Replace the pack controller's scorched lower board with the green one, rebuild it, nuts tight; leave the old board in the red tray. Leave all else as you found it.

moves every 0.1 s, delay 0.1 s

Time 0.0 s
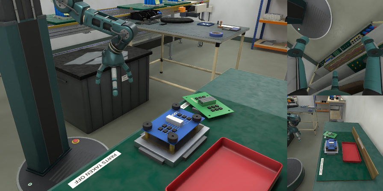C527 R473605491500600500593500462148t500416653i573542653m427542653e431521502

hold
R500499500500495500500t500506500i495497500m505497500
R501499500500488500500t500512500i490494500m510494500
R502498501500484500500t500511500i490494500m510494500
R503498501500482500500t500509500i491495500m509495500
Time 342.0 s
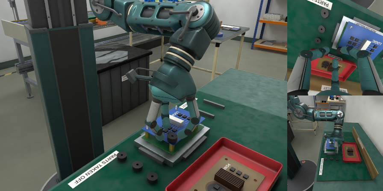C527 R519578366500600500576500565037t500473653i523513652m477513652e483514421

R487500480500483500500
R488500481500483500500
R490502483499482500500
R490505485499482500500
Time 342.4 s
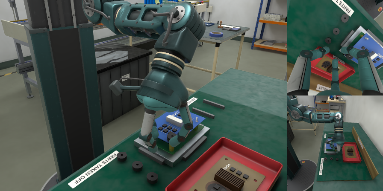C527 R513578358500600500556500583037t500473653i523513652m477513652e478516420

R491509487500483500500
R494513490500483500500
R496516494500483500500
R498517498500482499500
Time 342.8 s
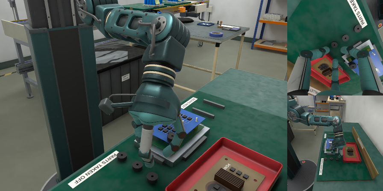C527 R510581353500600500534500594037t500473653i523513652m477513652e474517420

R499517499499482499500
R500515500499483500500
R500512500500483500500
R500510500500483500500
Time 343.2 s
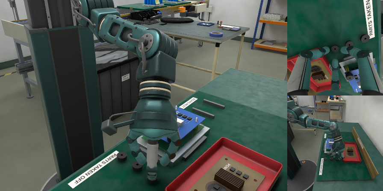C527 R509589352500600500504500600037t500473653i523513652m477513652e471518421

R500509500500483499500
R500506501500482499500
R500503500500486500500
R500501500500493500500
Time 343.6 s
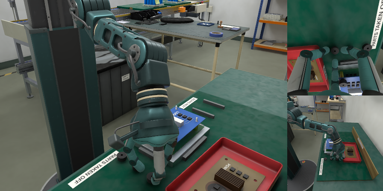C527 R509593352500600500478500598037t500473653i523513652m477513652e469519422

hold
hold
hold
hold
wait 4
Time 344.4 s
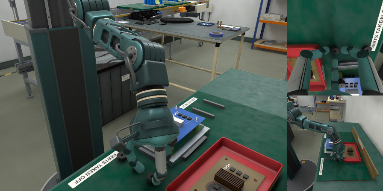C527 R509593352500600500475500597037t500473653i523513652m477513652e469519422

R500501500
hold
hold
hold
R500505499
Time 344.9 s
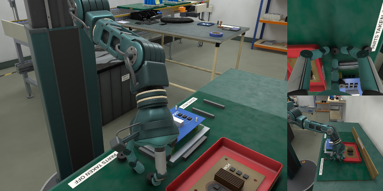C527 R509593352500600500475500597037t500473653i523513652m477513652e469519422

R500509499
R500510500
R500508500t500503500i498499501m501499501
R500505500t500505500i497498501m503498501
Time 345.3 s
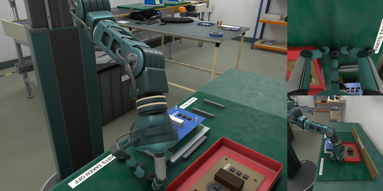C527 R509596352500600501475499597037t500473653i523513652m477513652e469519421

Rt500505500i496498500m504498500
Rt500505500i495497500m505497500
Rt500504500i495497500m505497500
R500501500t500502499i497498499m503498499
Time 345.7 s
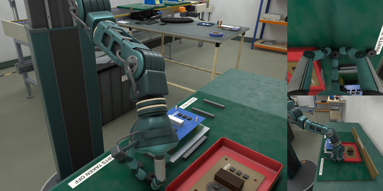C527 R509597352500600500475500597026t500480653i519511653m481511653e470518420

Rt500507497i492495496m508495496
Rt500511495i486492493m514492493
Rt500513494i484491491m516491491
Rt500512495m515491492
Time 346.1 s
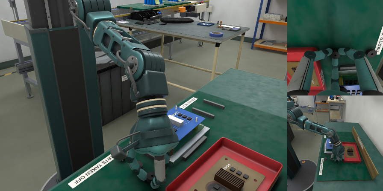C527 R509598352500600500475500597019t500483651i516509652m484509652e470518420

hold
Ri484491491
hold
R500498500
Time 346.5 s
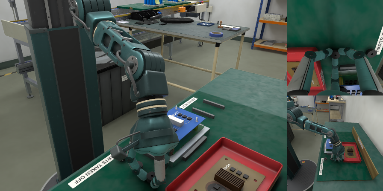C527 R509598352500600500475500597019t500483652i516509652m485509651e470518420

R500491500499503500500
R499483500499506500500
R500476500500508500500
R501472500501510500500
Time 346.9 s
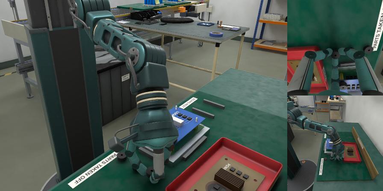C527 R509594352500600499479501598019t500483652i516509652m485509651e469519422

R501470502500511500500
R504471505500512500500
R511480515501512500500
R520488525501511501500
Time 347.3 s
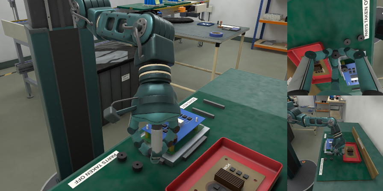C527 R510581353501600500496501600019t500483652i516509652m485509651e469519424

R526496534500510501500
R529500539500511500500
R530501541500511500500
R531501540500511500500m514493493
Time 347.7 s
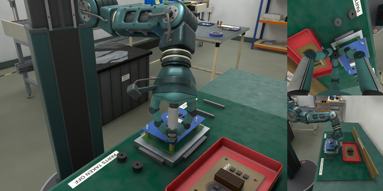C527 R521578367500600500513500599019t500483652i516509652m485509651e473520428

R530501539501511500500
R528502537501511500500
R524501532501511500500
R519501526501511500500
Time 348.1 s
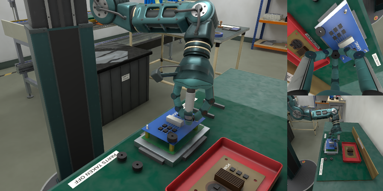C527 R535579386500600499531501595019t500483652i516509652m485509651e481518432

R514500518501511500500
R509500512500510500500m515493493
R505500506500506500500m515493493
R501500502501502500500m515493493
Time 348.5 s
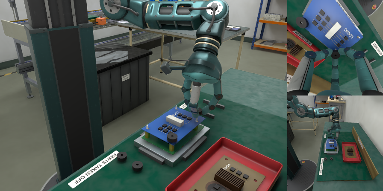C527 R541579393500600499545501589019t500483652i516509652m485509652e487515434

R500500500m514493493
Ri485491492m514494493
Rt500511495m514494493
Rt500510495i486492492m513494493
Rm513494493
Rm513495493
Rt500511495i485491492m514494493
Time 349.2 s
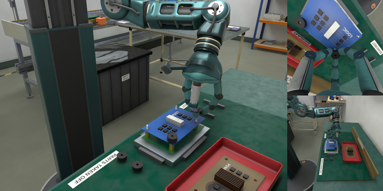C527 R541579393500600500546500589019t500483652i516509652m485509652e488515433

Rm515494493
Ri484491492m515494493
R500503499m515494493
R499506498m515494493
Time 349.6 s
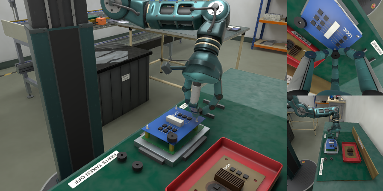C527 R541579393500600500546500589019t500483652i516509652m485509652e488515433

R499507498m515494493
R500506499i485492492m514494493
R500506500m514495493
R500506500t500510496i486492493m513495494
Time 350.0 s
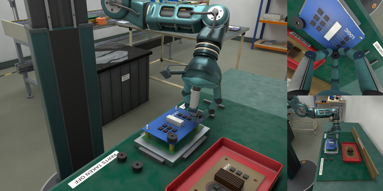C527 R541582393500600500546500589019t500483652i516509652m484509652e488515433

R500504500m513495494
R500502500m513495494
Rt500509495i487493493m512496494
Rt500508496i489494494m511497495
Rt500507497i490494495m510497496
R500501500t500508496i488494494m511497495
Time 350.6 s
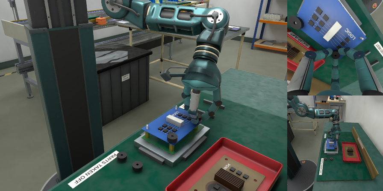C527 R541584393500600500546500589019t500483652i516509652m484509652e489515433

Rt500510495i486492493m514495493
Rm514495493
R500501501500503499500m513496494
R500501501500518499500m513496494
R500501501500533500500i487493494m513496494
R501501501500540501500m513496494
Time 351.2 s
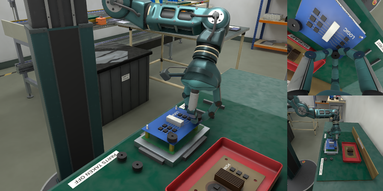C527 R541584393501600500551500586019t500483652i516509652m484509652e490514432

R501500501500542500500t500507497i490495495m510497496
R500500501500542500500t500503499i496498499m503499499
R500500500501538500500t500499500i501500500m499500500
R501499500501522500500t500499500i501501500m499501500
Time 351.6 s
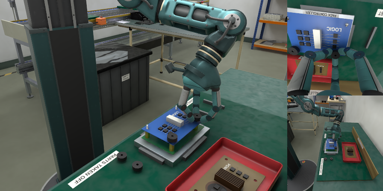C527 R541584393500600499594500534020t500482652i516509652m484509652e500506426

R501497500500503500500t500498500i502501500m499501500
R501497500500479500500t500498500i502501500m498501500
R501499500500460500500t500495500i504503500m496503500
R499500500500453500500t500494500
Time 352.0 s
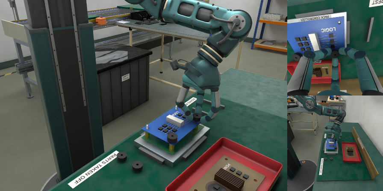C527 R541583393500600500596500529025t500479652i518510652m482510652e501505425

R499500501500452500500m496502500
R499500500499452500500i502501500
R500500500499452500500
R499500500500452500500
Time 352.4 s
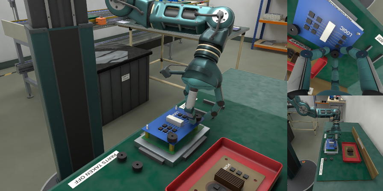C527 R541583393500600500552500585035t500474652i522513652m478513652e490514433

R499500500500452500500
R499500500500453500500
R499500500500452499500t500502500i498499500m502499500
R499500500500452499500t500505500i496498500m504498500
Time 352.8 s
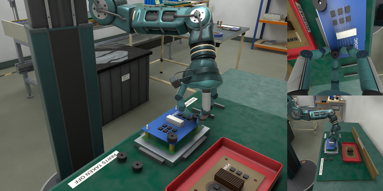C527 R541583393499600500482499598036t500474652i523513652m477513652e478520437

R500500500499456500500
R501500499499472500500t500505500i496498500m504498500
Rt500504500i496498500m504498500
Rt500502499i498499499m502499499
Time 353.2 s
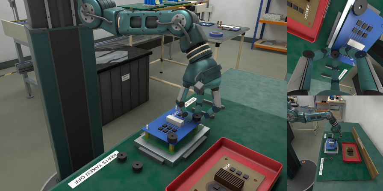C527 R541583393500600500430500571027t500479652i519511652m481511652e471522438

Rt500505498i493496497m507496497
R499500500500504500500t500506498i492496497m507496497
R499500500500521500500t500505499i494496498m506497498
R499500500501539500500t500506498i492496497m507496497
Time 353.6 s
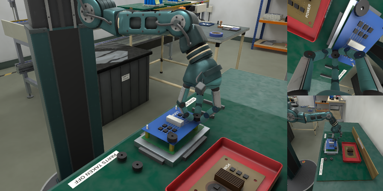C527 R541583393500600500430500572021t500481652i516509652m484509651e471522438

R500500501500550500500t500507497i491495496m509495496
R500500501500554500500t500508496i490494495m510494495
R500500501500555500500t500509496i489494494m512493494
R500500501500555500500i488493494
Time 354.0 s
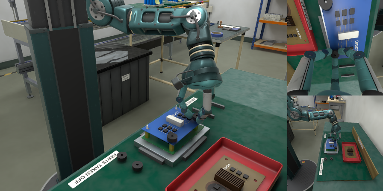C527 R541583393500600500492500600020t500482652i516509652m484509652e479520437

R501500500500555501500t500509496
R501500500501555501500
R501500500501555500500
R501500500500554500500
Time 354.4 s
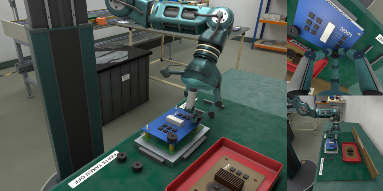C527 R541583393500600500569500572019t500482652i515509652m484509652e493512431

R501499500500554500500
R501499500501555500500
R501500499501555499500
R501500499500555499500
